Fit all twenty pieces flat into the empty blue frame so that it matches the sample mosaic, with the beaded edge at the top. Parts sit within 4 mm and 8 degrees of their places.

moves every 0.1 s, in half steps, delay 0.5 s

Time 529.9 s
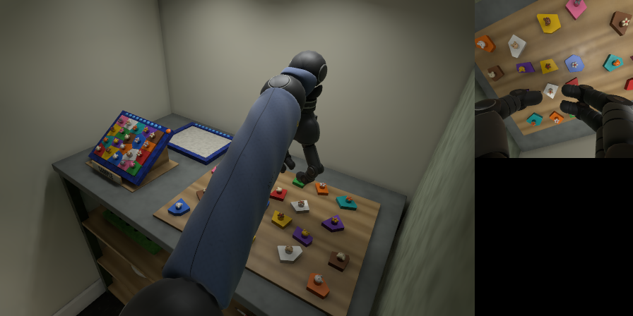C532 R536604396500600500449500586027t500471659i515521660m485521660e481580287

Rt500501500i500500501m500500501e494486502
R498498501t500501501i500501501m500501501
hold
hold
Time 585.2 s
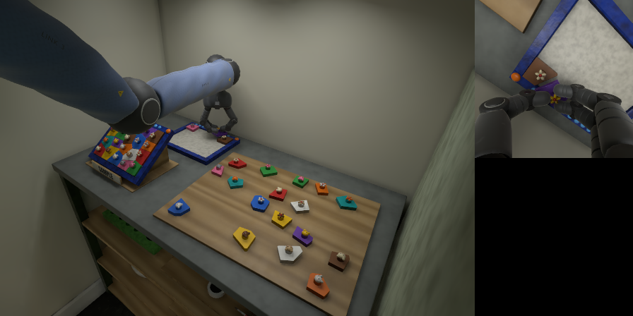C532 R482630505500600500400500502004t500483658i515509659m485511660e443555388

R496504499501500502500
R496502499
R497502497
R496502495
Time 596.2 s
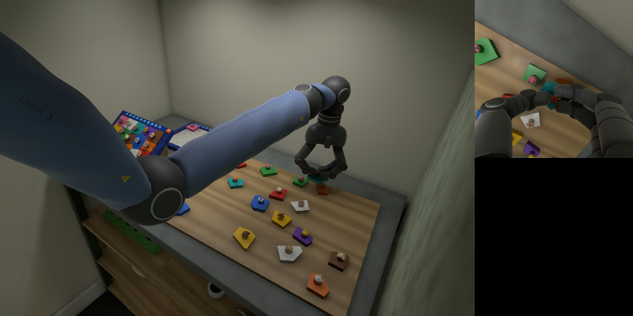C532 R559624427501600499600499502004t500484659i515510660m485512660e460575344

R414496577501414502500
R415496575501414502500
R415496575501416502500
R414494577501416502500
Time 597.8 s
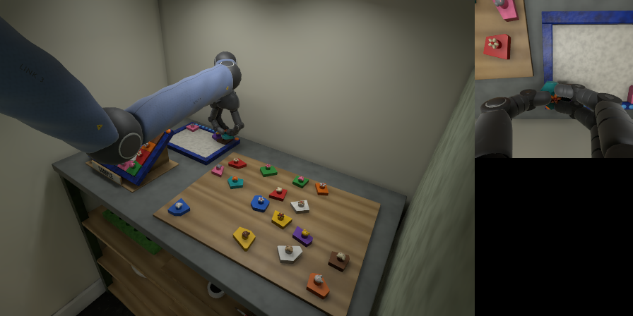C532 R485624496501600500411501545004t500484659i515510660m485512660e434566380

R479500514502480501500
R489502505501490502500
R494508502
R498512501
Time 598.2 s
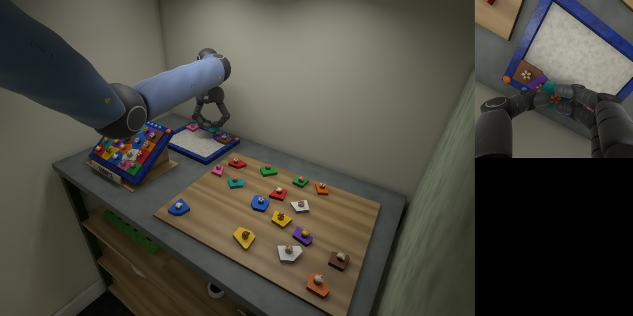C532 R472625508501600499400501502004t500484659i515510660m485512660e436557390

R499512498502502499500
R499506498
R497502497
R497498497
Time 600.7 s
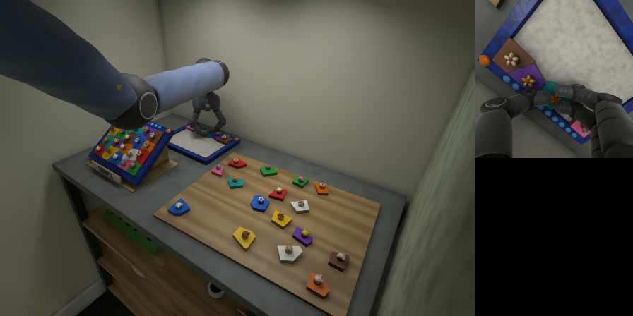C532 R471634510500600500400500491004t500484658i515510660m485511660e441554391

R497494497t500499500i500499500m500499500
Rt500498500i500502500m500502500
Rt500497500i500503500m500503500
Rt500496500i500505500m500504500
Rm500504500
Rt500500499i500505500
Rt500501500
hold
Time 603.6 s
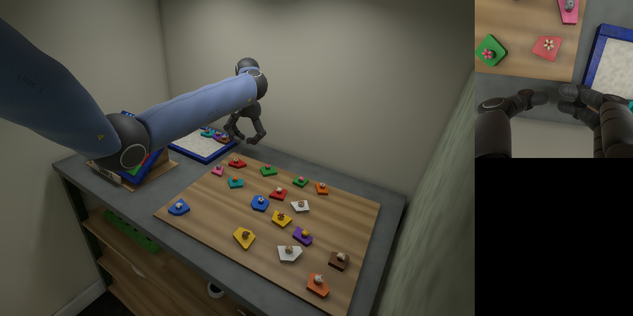C532 R513625471499600501418499557014t500481659i515518660m485517660e441570370

R593496412498544499500
R593496412498544499500
R587496419499542498500
R575500428499538498500
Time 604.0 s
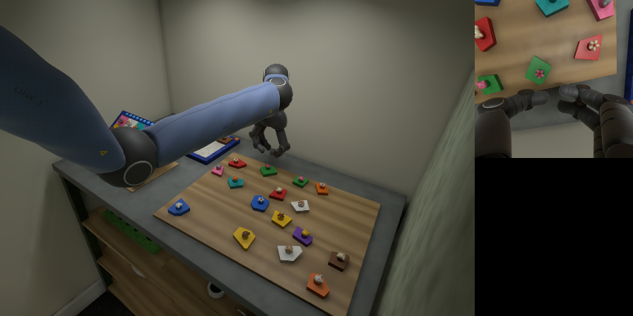C532 R534625452499600501442499581014t500481659i515518660m485517660e448573362

R560506441499530498500
R543510456499522498500
R527510471499514498500
R514506483499508498500
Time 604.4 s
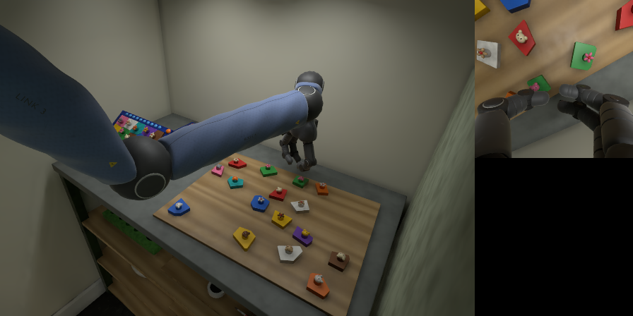C532 R557626431499600500475500597014t500481659i515518660m485517660e457572354

R504502493
hold
hold
hold
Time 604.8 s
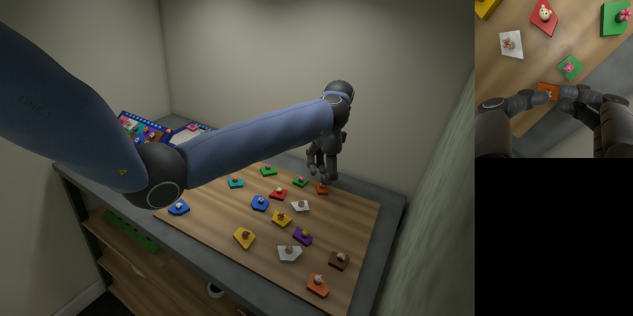C532 R567628422499600500492500600014t500481659i515518660m485517660e463571348

hold
hold
R496500499t500497500i500503500m500504500
R495508497500498500500
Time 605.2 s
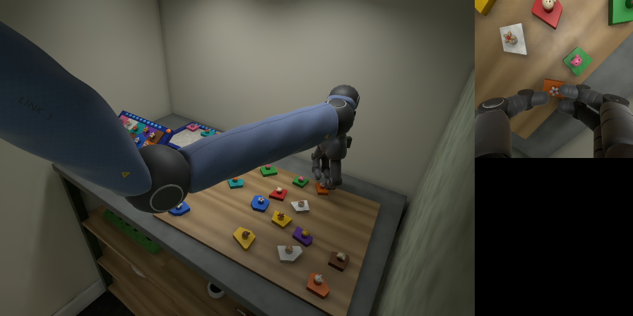C532 R569629420500600500494500600014t500481659i515518660m485517660e464571347

R495516497m500503500
R498522499
R498520499
R497512497
R497504497
hold
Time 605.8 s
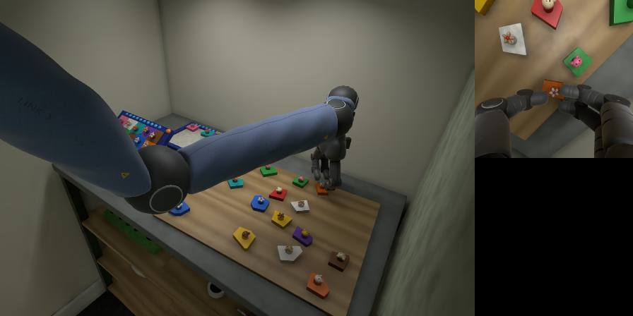C532 R568631420500600500493500600020t500478659i515520661m485520660e464572346

hold
R498500499
hold
hold
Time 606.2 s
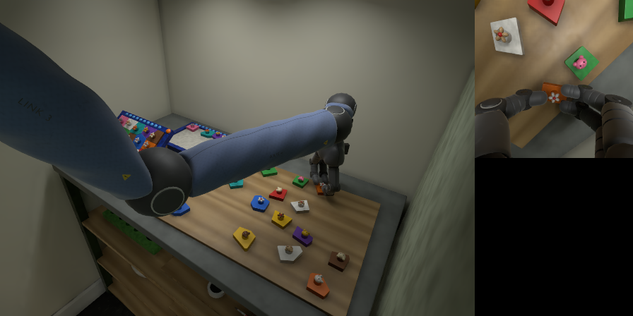C532 R568635420500600500493500600020t500478659i515520660m485520660e464572345

Rt500505500i500496500m500496500
R498498499t500506500i500495500m500495500
Rm500495500
Rt500499500i500495500m500495500
Ri500495500m500495500
Ri500495500m500495500
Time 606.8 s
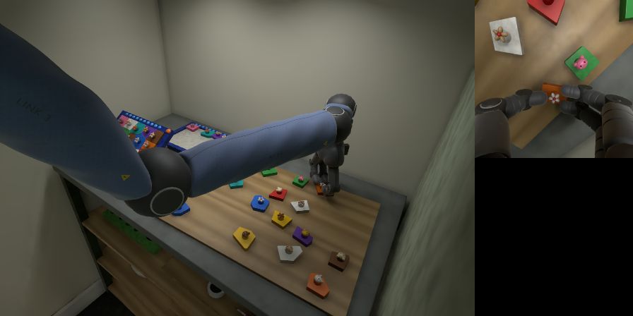C532 R568635421500600500493500600019t500479658i515520660m485520660e464572345

Ri500495500m500495500
Ri500495500m500495500
Rt500501500i500501500m500501500
Rt500504499i500500499m500500499
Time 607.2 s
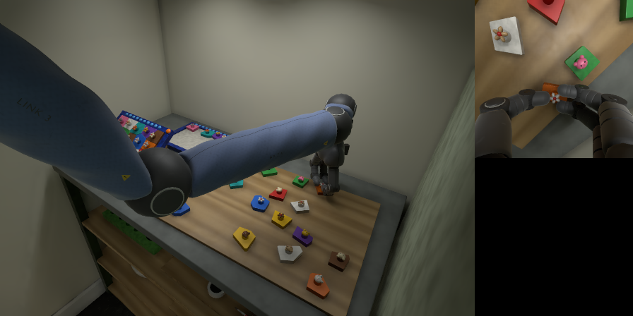C532 R568635421500600500493500600009t500481658i515513660m485513660e464572345

hold
R498496499t500504499i500498499m500498499
R496494499
Ri500497499
R498494499
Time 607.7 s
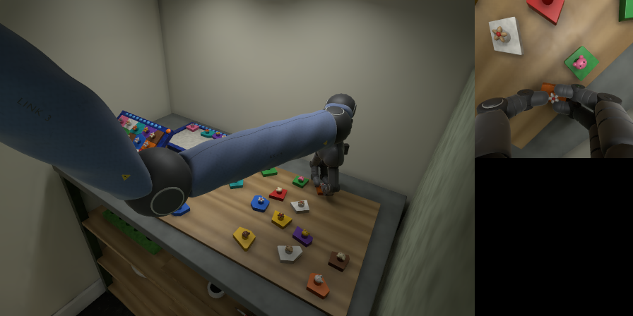C532 R568635420500600500493500600006t500482658i515511659m485510659e464572345

R499488498
R498480499
R498474499
R496470499
R494468502500498500500
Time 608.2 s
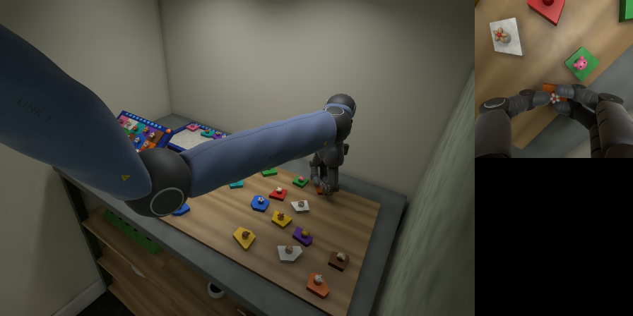C532 R568635421500600500493500600004t500483658i515511659m485509659e464572345

R488468508500496500500
R478468517500492500500
R464472525500488500500
R445482541500482500500
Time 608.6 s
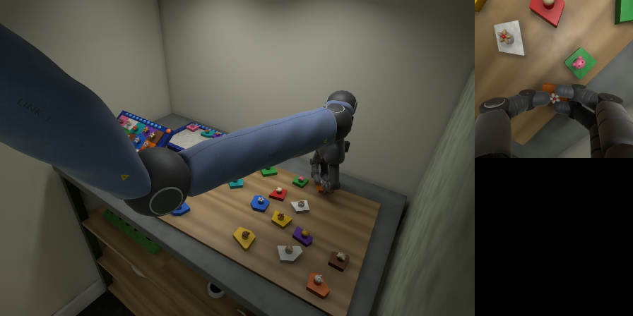C532 R568631420500600500493500600004t500483658i515511660m485509659e463572347

R428492554500476500500
R417496564500472500500
R408498570500468500500
R407496573500466500500
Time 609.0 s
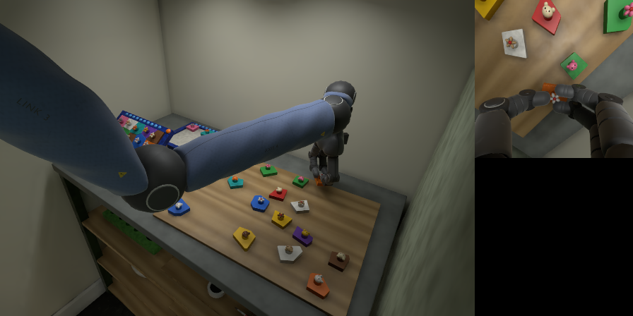C532 R565626423500600500489500599004t500483658i515511660m485509659e460572350

R406496571499468502500
R404496572499468502500
R405496574500466500500
R407496573502466499500
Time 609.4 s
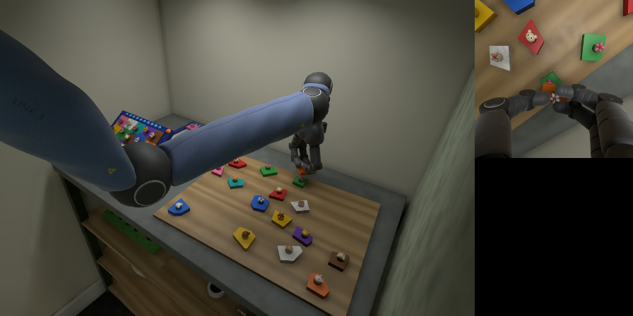C532 R549624436500600500470500596004t500483658i515511660m485509659e451574355

R406496571501468502500
R404498572501468502500
R405496574501468502500
R405496574501468502500
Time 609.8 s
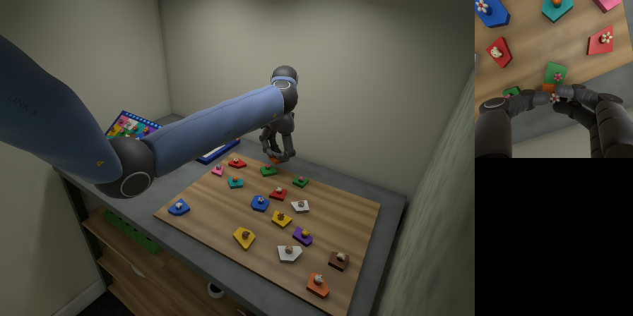C532 R529624452500600499448501585004t500483658i515511660m485509659e442575362

R408496570502468499500
R416500562502470499500
R428498554501474502500
R445500541501480502500
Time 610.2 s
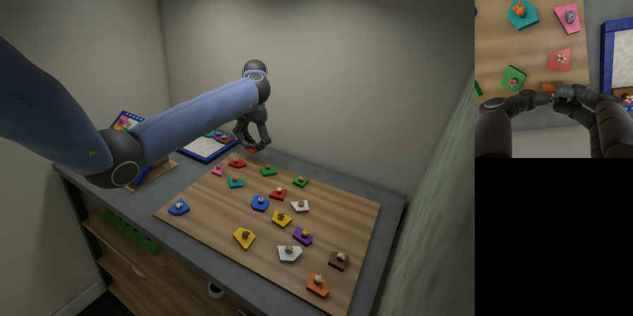C532 R509625468500600499428501570004t500483658i515511660m485509659e434573369

R460504528501488502500
R477504515502494501500
R488500508502496501500
R494506500
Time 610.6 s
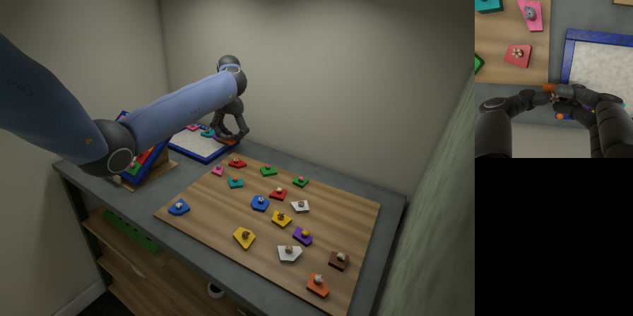C532 R489625484501600499413501550004t500483658i515511660m485509659e430571375

R498512499
R498514499
R498508499
R499502498
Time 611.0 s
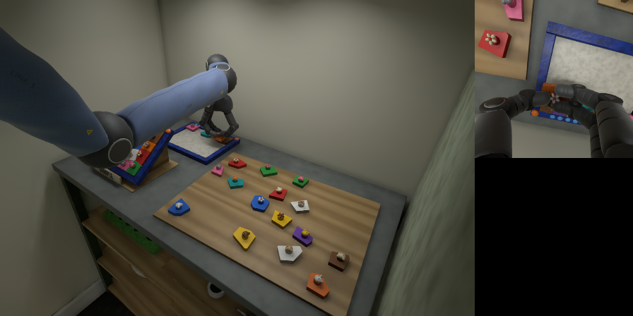C532 R484626489500600500410500544004t500483658i515511660m485509659e429569377

R499498498
hold
hold
hold
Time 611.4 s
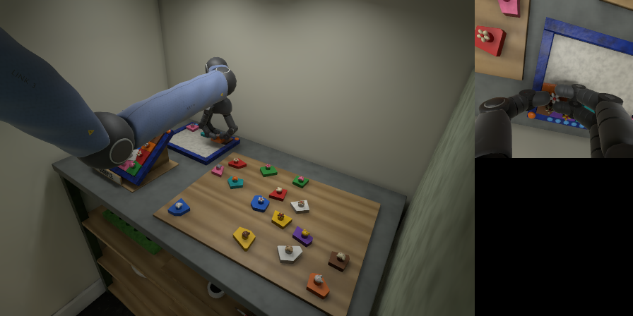C532 R483630489500600500410500544004t500483658i515511660m485509659e430570376

R499498496499502498500
R499502496499506498500
R499504498t500503499i500496499m500499501
R498506499
R498504499
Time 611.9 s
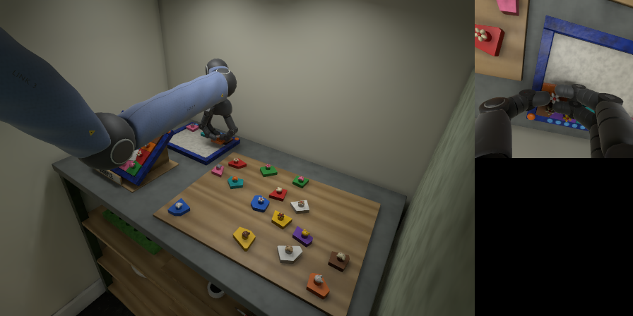C532 R483630489500600500410500544004t500483658i515511660m485509659e431570376

R498504499
R498504499i500497499m500497499
R498504499
R500502500
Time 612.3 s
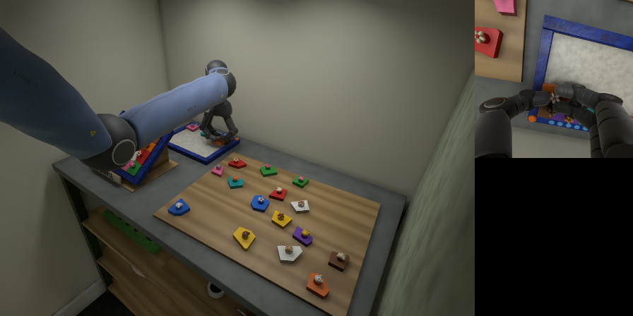C532 R484631489500600500411500546004t500483658i515510660m485509660e432570375

R500502500
hold
R499500498
hold
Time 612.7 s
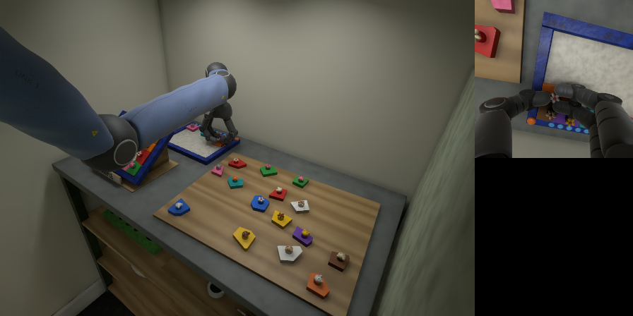C532 R484633489500600500411500546004t500483659i515510660m485509660e433570375

hold
Rt500504498
hold
hold
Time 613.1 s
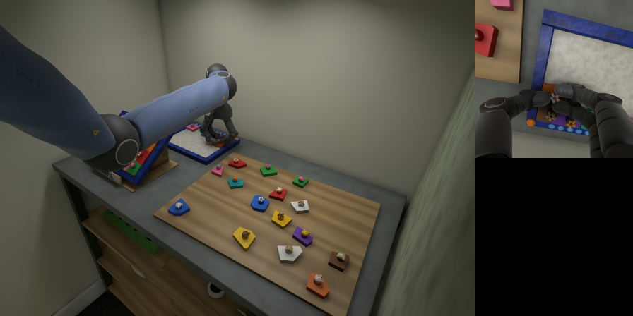C532 R484634489500600500411500546003t500483659i515510660m485508660e433570375

Rt500503499m500499499
Rt500501499i500501499m500503499
R498494499t500498500i500506500m500507500
Ri500507500m500508500
Rt500498500i500506500m500507500
Rm500504500
Ri500501500
hold
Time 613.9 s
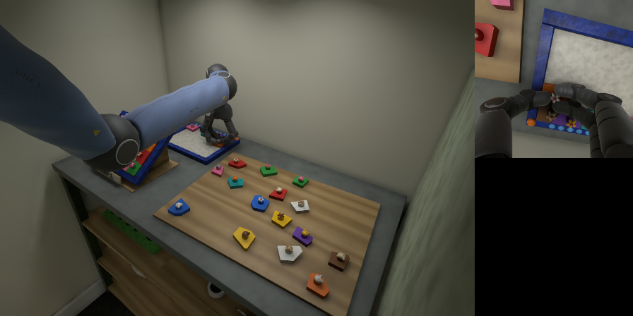C532 R484634489500600500411500546004t500483659i515511660m485510660e433570375

hold
hold
R498490499
R498484499
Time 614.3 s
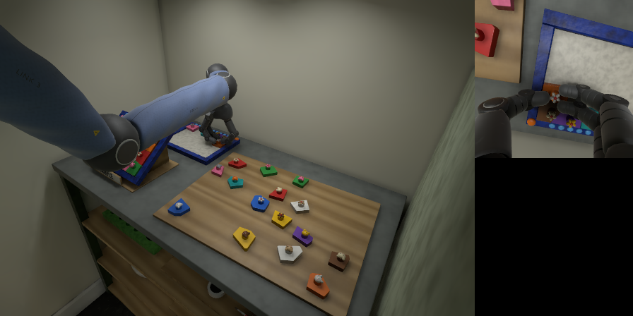C532 R484634489500600500411500546014t500481658i515518660m485518660e433570375

R499474496
R501466489500502500500
R504464478500504500500
R510470464500508500500m500499500
R521478442500514500500
R530488418500520500500
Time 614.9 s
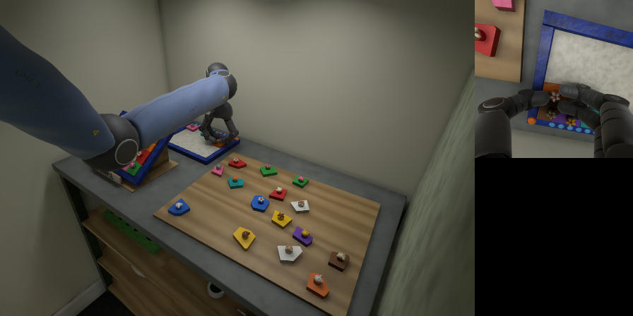C532 R484632489500600500411500546014t500481658i515518660m485518660e432570375

R539496399500524500500e478530461
R546498385498526499500
R548498378498528499500
R549498375498530501500
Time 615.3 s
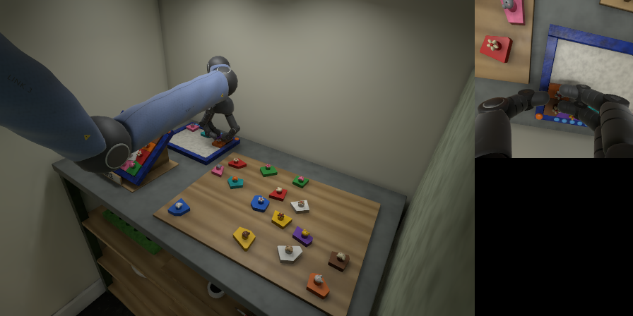C532 R487625481500600501414499551014t500481658i515518660m485517660e426573373

R547498376498530501500
R547498376498530499500
R549498375498530499500
R549496375498530499500
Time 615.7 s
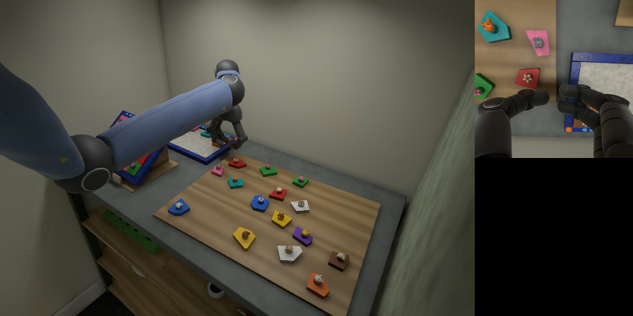C532 R495625461500600501424499565013t500481658i515518660m485517660e419581362

R545500383496528499500
R540504395498524499500
R532508418498520501500e507508473
R524512439498514501500e508506479
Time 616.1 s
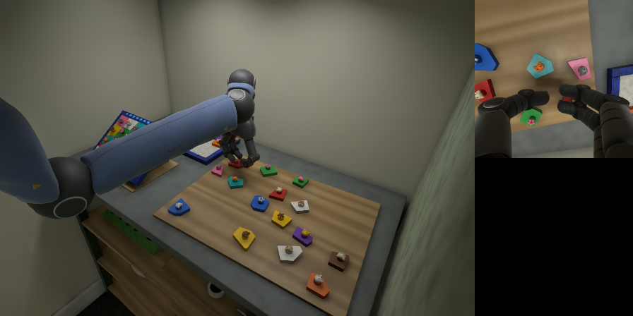C532 R506625434500600502440499580013t500481658i515518660m485517660e413586352

R514512461498510499500e511506480
R506508477
R502502491
hold
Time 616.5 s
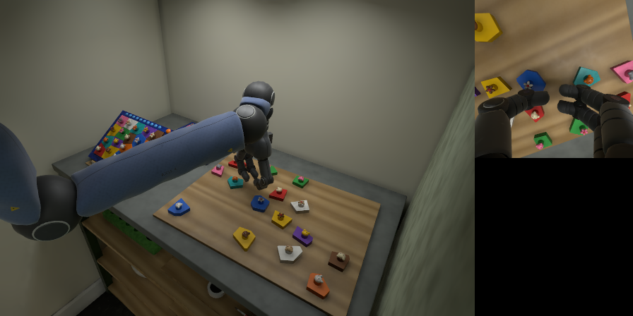C532 R516626410500600501457499590013t500481658i515518660m485517660e412589345

hold
hold
hold
hold
